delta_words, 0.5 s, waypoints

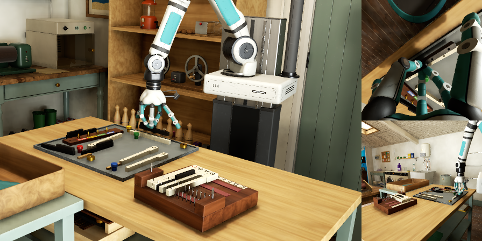R -90 498 1731, 0 100 0, -59 0 -81, 6, tips 0 -12 145, 106 -34 135, 6 9 145, -6 9 145, -106 -35 135. Base. Camera 1358, 1 26 96, 100 -5 0

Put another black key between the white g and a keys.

R right 15 up 64 near 66 cw 11 open 6t500525481i489503508m486480482r514480482l509503507 B500500500
